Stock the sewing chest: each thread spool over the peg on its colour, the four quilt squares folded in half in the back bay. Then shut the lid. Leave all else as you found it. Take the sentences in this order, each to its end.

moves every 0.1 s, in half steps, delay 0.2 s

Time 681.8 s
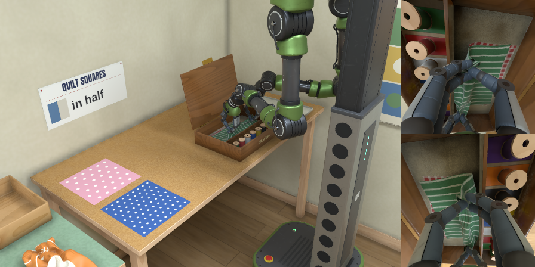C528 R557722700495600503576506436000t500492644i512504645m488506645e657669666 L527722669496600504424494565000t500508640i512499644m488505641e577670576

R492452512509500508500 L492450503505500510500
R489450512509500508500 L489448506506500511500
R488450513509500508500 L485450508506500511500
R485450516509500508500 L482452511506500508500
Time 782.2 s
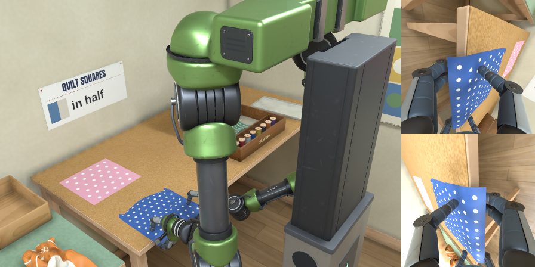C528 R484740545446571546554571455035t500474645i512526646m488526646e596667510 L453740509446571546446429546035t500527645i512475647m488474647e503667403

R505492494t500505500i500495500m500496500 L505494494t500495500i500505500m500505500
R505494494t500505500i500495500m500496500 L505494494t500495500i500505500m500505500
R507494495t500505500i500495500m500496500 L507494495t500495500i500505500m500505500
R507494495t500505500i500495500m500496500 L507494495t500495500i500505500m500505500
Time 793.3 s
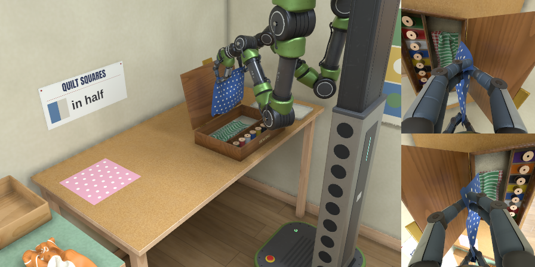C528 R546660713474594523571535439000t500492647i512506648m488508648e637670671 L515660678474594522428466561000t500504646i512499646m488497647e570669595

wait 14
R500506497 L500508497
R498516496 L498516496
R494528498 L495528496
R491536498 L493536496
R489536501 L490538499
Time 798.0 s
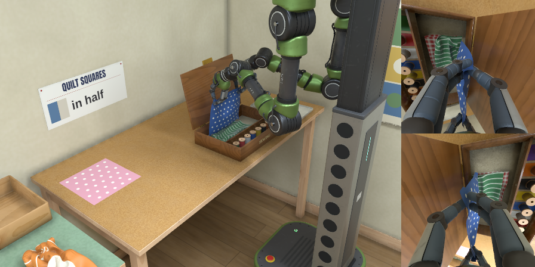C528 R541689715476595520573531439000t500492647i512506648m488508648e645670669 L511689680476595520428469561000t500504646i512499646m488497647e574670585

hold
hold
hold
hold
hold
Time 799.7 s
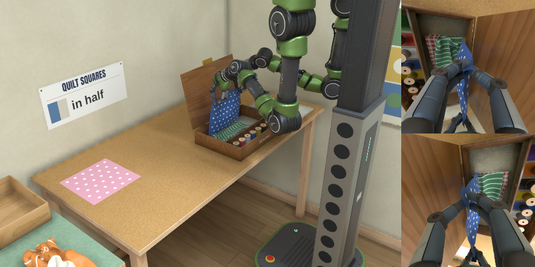C528 R541689715476595520573531439000t500492647i512506648m488508648e645670669 L511689680476595520428469561000t500504646i512499646m488497647e574670585

hold
hold
hold
hold
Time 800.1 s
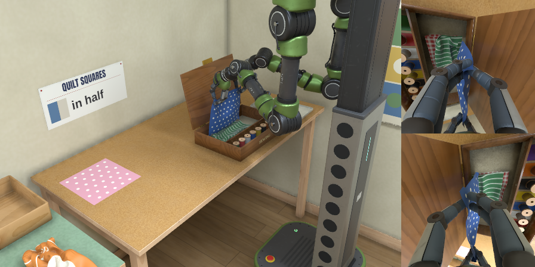C528 R541689715476595520573531439000t500492647i512506648m488508648e645670669 L511689680476595520428469561000t500504646i512499646m488497647e574670585

hold
hold
hold
hold
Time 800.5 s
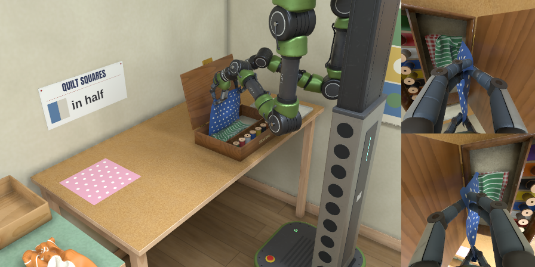C528 R541689715476595520573531439000t500492647i512506648m488508648e645670669 L511689680476595520428469561000t500504646i512499646m488497647e574670585

hold
hold
hold
hold
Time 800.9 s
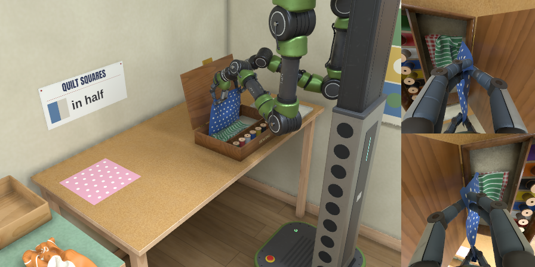C528 R541689715476595520573531439000t500492647i512506648m488508648e645670669 L511689680476595520428469561000t500504646i512499646m488497647e574670585

hold
hold
hold
hold
hold
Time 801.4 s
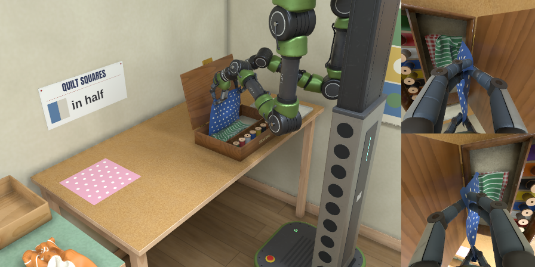C528 R541689715476595520573531439000t500492647i512506648m488508648e645670669 L511689680476595520428469561000t500504646i512499646m488497647e574670585

hold
hold
hold
hold
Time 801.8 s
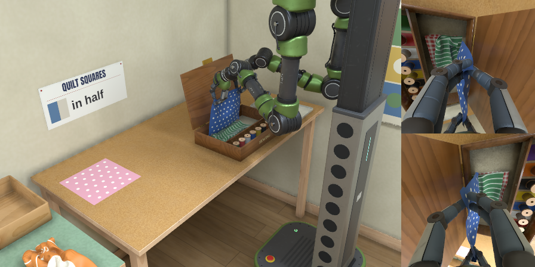C528 R541689715476595520573531439000t500492647i512506648m488508648e645670669 L511689680476595520428469561000t500504646i512499646m488497647e574670585

hold
hold
hold
hold
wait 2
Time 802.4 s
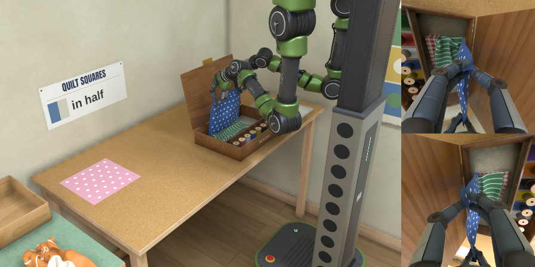C528 R541689715476595520573531439000t500492647i512506648m488508648e645670669 L511689680476595520428469561000t500504646i512499646m488497647e574670585

hold
hold
hold
hold
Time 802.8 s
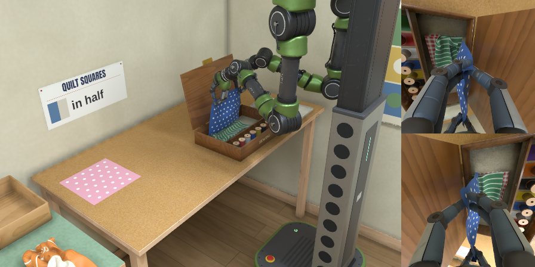C528 R541689715476595520573531439000t500492647i512506648m488508648e645670669 L511689680476595520428469561000t500504646i512499646m488497647e574670585

hold
hold
hold
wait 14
R505504497498500499500 L504506495498500499500
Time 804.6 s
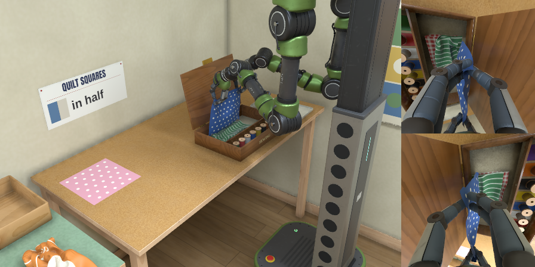C528 R541689715476595520573531439000t500492647i512506648m488508648e645670669 L511689680476595520428469561000t500504646i512499646m488497647e574670585

R508512494 L509512492
R515524489497500497500 L513522488497500497500
R519532485498500496500 L519530485497500497500
R523536480498500496500 L522534482497500495500
R523536480497500497500 L524538479
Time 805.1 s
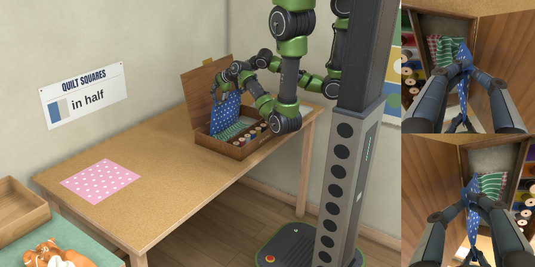C528 R542691715477595519573530438000t500492647i512506648m488508648e646670669 L512690679477595519427470562000t500504646i512499646m488497647e575670584

R524536479495500496500 L524536479497500495500
R525536477 L527536478
R525536477497500497500 L527536478497500497500
R528536477497500497500 L528536477497500497500
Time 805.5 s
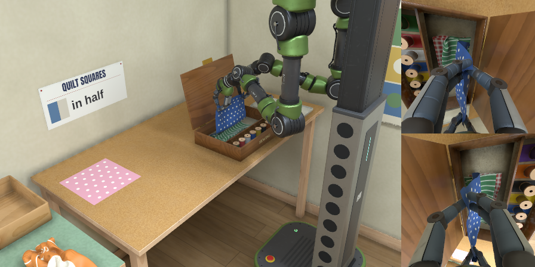C528 R546696712479596518573528438000t500492647i512506648m488508648e650670667 L515696676479596518427473562000t500504646i512499646m488497647e576670580

R528534477497500495500 L528534477495500496500
R528534477497500495500 L527534476495500496500
R528532477495500493500 L527534476495500493500
R527532478494500495500 L527532476495500493500
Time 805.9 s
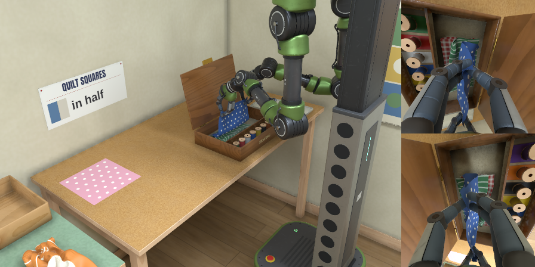C528 R550702708481597516574525437000t500492647i512506648m488508648e655670666 L520702673481597516426475563000t500504646i512499646m488497647e578670576

R524528479494500495500 L523528480495500493500
R520522483495500496500 L519520485
L512514489497500497500
R508506494 L508506494
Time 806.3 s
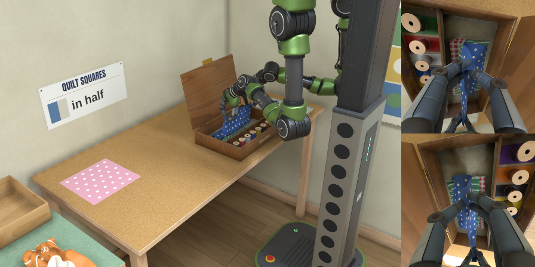C528 R554708705484598513575521437000t500492647i512506648m488508648e659669666 L524708669484598514425479563000t500504646i512499646m488497647e580669572

hold
hold
hold
hold
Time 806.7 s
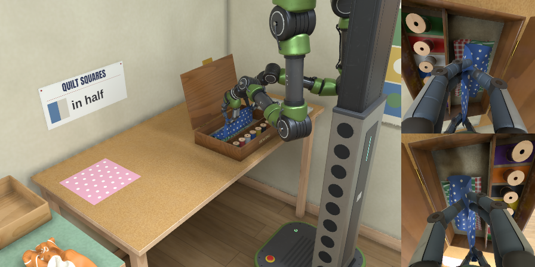C528 R555709703485598512575519437000t500492647i512506648m488508648e660669665 L525709668485598512425481563000t500504646i512499646m488497647e580669571

R504506495 L504506495
R504512495 L507512495
R499514502502500501500 L499514502503500503500
R489512509505500504500 L489512509505500504500
R478510518506500505500 L478510518506500505500
R472508523506500508500 L472508523506500508500
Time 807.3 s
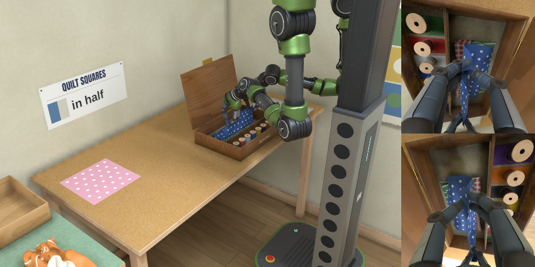C528 R556711703485598512575519437000t500492647i512506648m488508648e661669665 L525711668485598512425481563000t500504646i512499646m488497647e580669571

R469508526506500508500 L469508526506500508500
R469508526506500508500 L469510526506500508500
R470512525508500509500 L470512525506500508500
R472514523508500509500 L472514523508500509500
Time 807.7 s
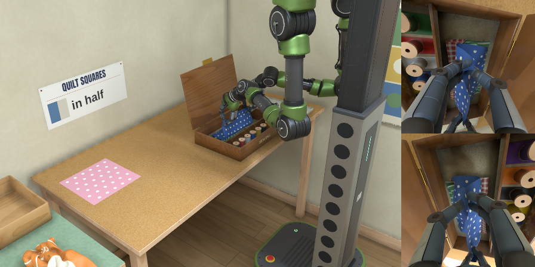C528 R551713707482597515574524437000t500492647i512506648m488508648e658669666 L521712671482597516426476563000t500504646i512499646m488497647e579669573

R475518523508500509500 L473518522508500509500
R475520523508500509500 L475520523509500511500
R476524521508500509500 L476524521509500511500
R477526520509500511500 L477526520509500511500
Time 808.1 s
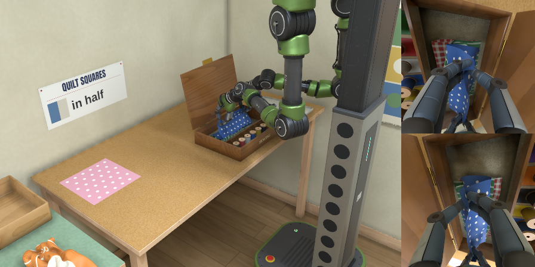C528 R546715711477595519573530438000t500492647i512506648m488508648e655670666 L516715675477596519427470562000t500504646i512499646m488497647e578670576

R478530518509500511500 L478528518509500511500
R480532517511500512500 L480530517509500511500
R482534514509500511500 L482534514509500511500
R485534511509500511500 L487536512509500511500
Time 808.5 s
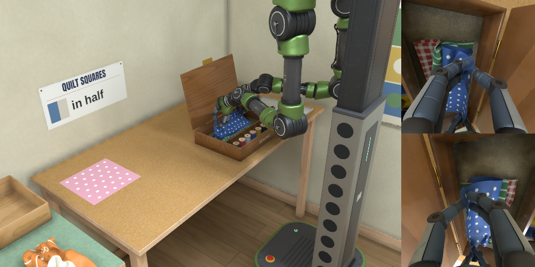C528 R542719714472593523571536440000t500492647i512506648m488508648e653670667 L512719679472593523429463560000t500504645i512499646m488497647e578670578

R488530508508500509500 L489532509508500509500
R492524506 L495526506
R496516502503498505500 L497516503505500504500
hold
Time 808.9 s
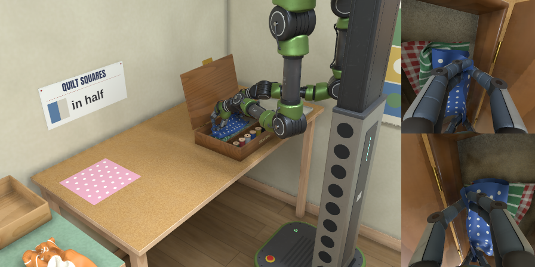C528 R539725717467590528569543442000t500492647i512506648m488508648e652670667 L509725682467590528431457558000t500504645i512499646m488497647e577670579

R501502498502500501500
hold
hold
hold
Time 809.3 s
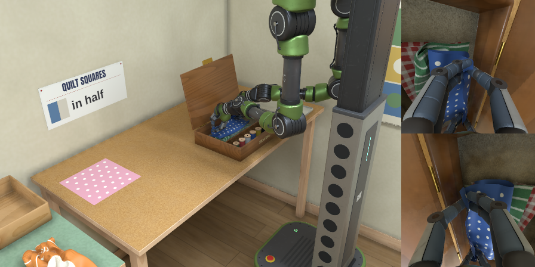C528 R539727717465589529568546443000t500492647i512506648m488508648e652670667 L509727682465589529432454557000t500504645i512499646m488497647e577670579

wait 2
R505492497498500499500 L503492497497500497500
R508486494495500496500 L507484492495500496500
R515476489494500492500 L513474488494500492500
R519470485491500489500 L520470483491500489500
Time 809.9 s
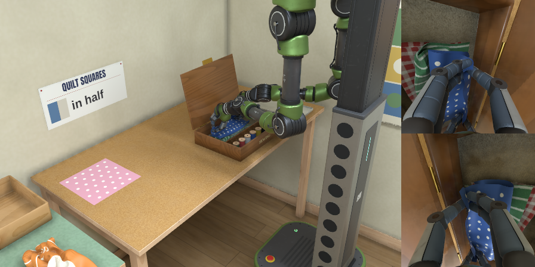C528 R539727717465589529568545442000t500492647i512506648m488508648e652670667 L509727682465589529432455557000t500504645i512499646m488497647e577670579

R524466479489500488500 L526466480489500488500
R527466476489500488500 L528466477489502488500
R528468474489500488500 L530468475489502488500
R531472474489500488500 L531472474489500488500
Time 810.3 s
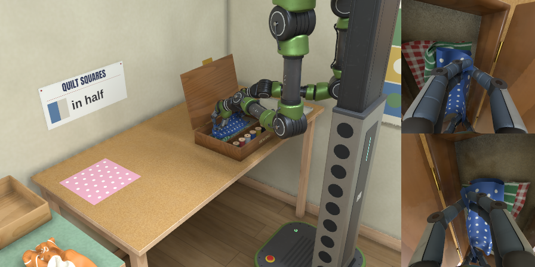C528 R541723715470592525570539440000t500492647i512506648m488508648e653670667 L511722680470592525429461559000t500504645i512499646m488497647e578670578

R532478472489500488500 L532478472489500488500
R534484471491500489500 L535484472491500489500
R535490469491500489500 L536490471491500489500
R538494469492500491500 L538496469492500491500
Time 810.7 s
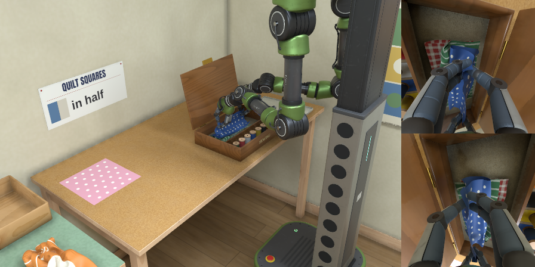C528 R546718711476595520572531438000t500492647i512506648m488508648e655670666 L516718676476595520427469561000t500504645i512499646m488497647e578670576

R538500469492500491500 L536498468492500491500
R536502471492500491500 L535502469492500491500
R530506475494500492500 L530506475494500492500
R523510480495500493500 L523510480495500493500
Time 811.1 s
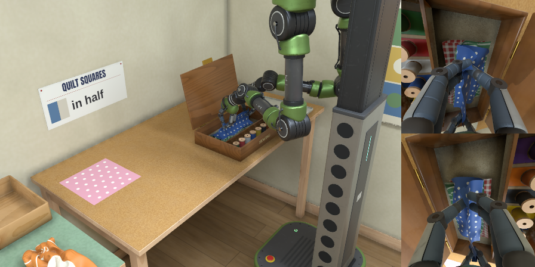C528 R553717706482597515574523437000t500492647i512506648m488508648e660669665 L522717670482597515426477563000t500504645i512499646m488497647e580669571

hold
L508506494
hold
hold
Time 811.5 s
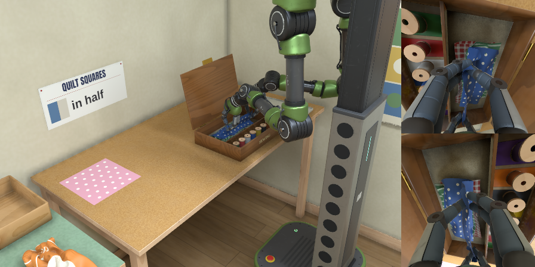C528 R556718703485598513575519436000t500492647i512506648m488508648e661669665 L526718668485598513425480563000t500504645i512499646m488497647e580669570

hold
L501498498
R500500500 L500498500
R497500503 L495500503
R491502508 L489502509
R485504514 L482504514
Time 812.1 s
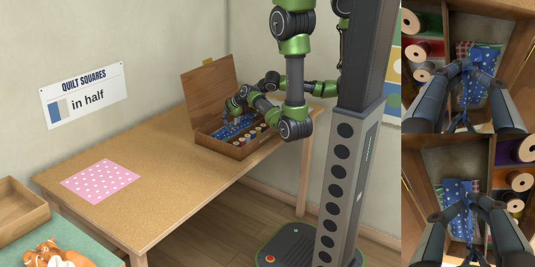C528 R556719703486598512575519436000t500492647i512506648m488508648e661669665 L526719668486598513425481563000t500504645i512499646m488497647e580669570

R480506517 L480504517
R478506518 L478506518
R478508518 L478508518
R480508517 L478510518
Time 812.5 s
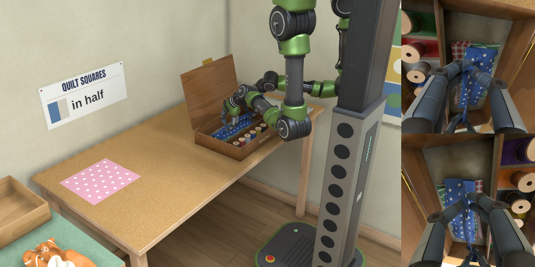C528 R554719705486598512575519436000t500492647i512506648m488508648e659669666 L524719669486598513425481563000t500504645i512499646m488497647e580669572

R481512515 L480510517
R481512515 L481512515
R481514515 L480514517
R481516515 L480516517
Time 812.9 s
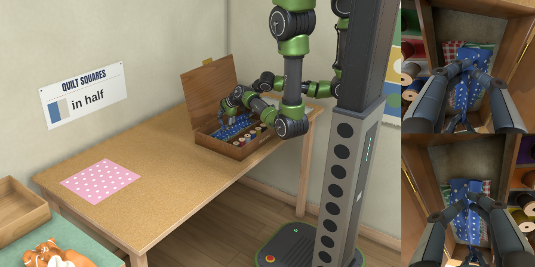C528 R550721708486598512575519436000t500492647i512506648m488508648e655670666 L520721673486598512425481563000t500504645i512499646m488497647e578670576

R481518515 L480516517
R484518515 L481516515
R487518512 L482514514
R488514511 L487512512
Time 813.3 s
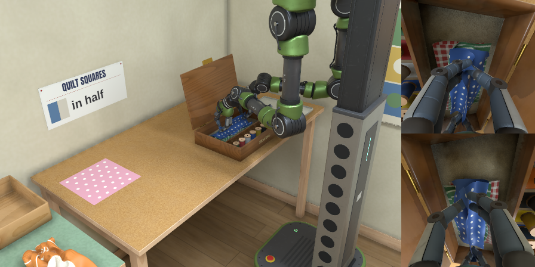C528 R547724710486598512575519436000t500492647i512506648m488508648e651670667 L517724675486598512425481563000t500504645i512499646m488497647e577670580

R492510506 L491508508
L496504505
hold
hold
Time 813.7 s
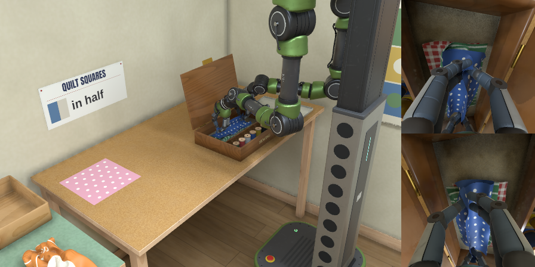C528 R545726712486598512575519436000t500492647i512506648m488508648e648670668 L514726678486598513425481563000t500504645i512499646m488497647e575670583

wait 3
R499498502502498501500t500523487i500482490m500482491 L499500502500500503500t500481489i500513493m500516492
R496498505503498503500t500510493i500493494m500493495 L495500503502500504500t500494495i500501497m500504496
R492496506503500505500t500493498i500508498m500507498 L492498506503500505500t500511499i500486500m500489499
R491496508506500508500t500486499i500514499m500513499 L491498508505500507500t500518500i500482500m500483499
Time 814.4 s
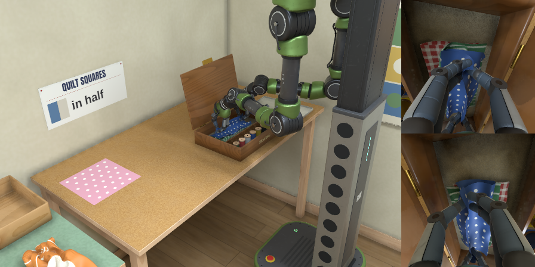C528 R544727713485598513575519437000t500492647i512507648m488508648e648670668 L514726678485598513425481563000t500504645i512499646m488497647e575670583

R489496509506500508500t500484501i500516500m500515500 L489496509508500507500t500520501i500480501m500481500
R489496509508500509500t500490501i500510501m500509501 L489496509509500508500t500511501i500489501m500488501
R489496509508500509500t500497500i500504500 L491494508508500509500t500503501m500495501
R489496509508500509500 L492494506508500509500
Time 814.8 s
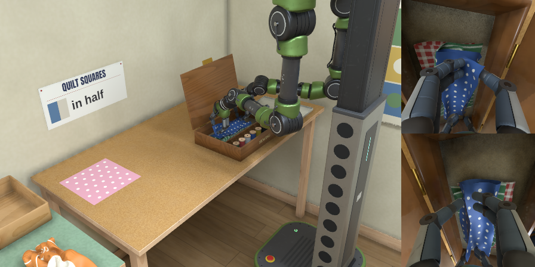C528 R543726714482597515574523437020t500481645i512518646m488518646e648670668 L512726679482597515426477563019t500519645i512483646m488483646e575670584

R491494508508500509500 L493494508508500509500t500499500i500501500m500501500
R492494506508500509500m500499500 L495494506508500509500
R492492506508500509500 L493492505508500509500
R493492505508500509500 L495492503508500509500
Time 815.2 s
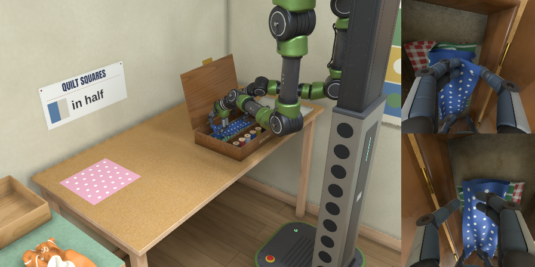C528 R541726716477596519573530438027t500478645i512522646m488522647e648670668 L510725681478596519427471562027t500523646i512478647m488478647e575670583

R496492505 L495492503506500508500
R497492503506500505500 L497492503506500505500
hold
hold
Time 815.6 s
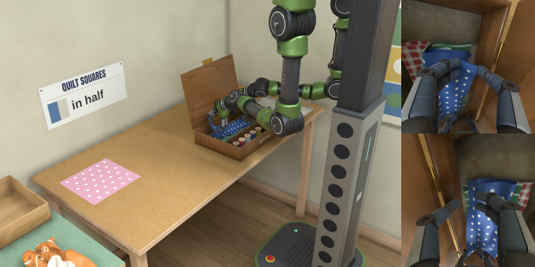C528 R539725717473593523571536440026t500478645i512522646m488521647e649670668 L509724682473594523429465560026t500522645i512479646m488479647e576670582

hold
hold
hold
hold
hold
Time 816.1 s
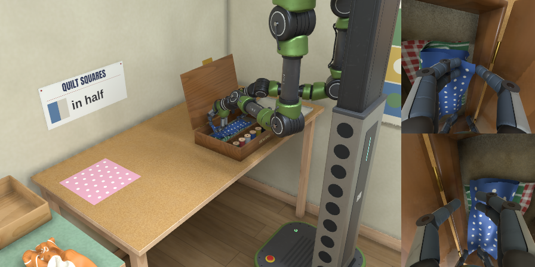C528 R539724717472593524571537440026t500478645i512522646m488521647e649670668 L508724682472593524429463560026t500522645i512479646m488479647e576670582

R501498498
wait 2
R500486500t500491500i500508500m500509500 L500488500t500509500i500491500m500492500
R499474502i500509500 L500474500i500490500m500491500
R499456502497500497500m500508500 L500456500498500499500i500492500
R500442500494500495500 L501442498494500495500t500503500
R505434494491500489500 L507434495491500489500
R512432489488500487500 L512432489488500487500
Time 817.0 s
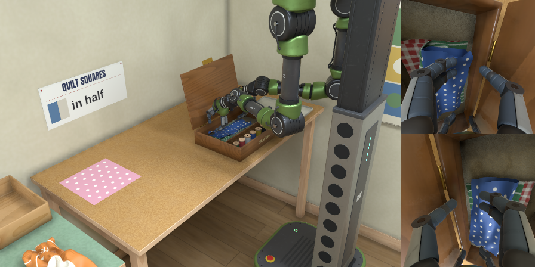C528 R539721718472593524571537440042t500470645i512529647m488529647e649670668 L508721682472593524429463560042t500530646i512471647m488471647e576670582

R519434485486500482500 L519434485485500484500
R523436480483500480500 L524438479483500480500
R528440474482500478500 L531442474482500478500
R534444471482500478500 L535446472482500478500
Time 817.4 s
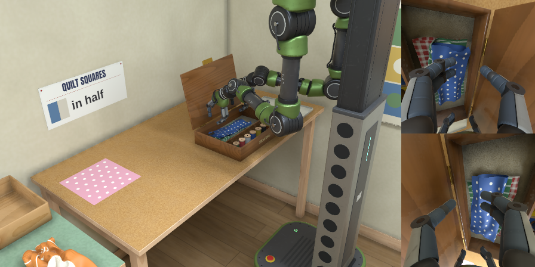C528 R540711716478596519573529438044t500469645i512531646m488530647e647670668 L510710681478596519427471562044t500531646i512470647m488470647e575670584

R534456471485500481500 L534456474485502481500
R530466475488500484500 L530466475486502485500
R520480483 L520480483
L511488491
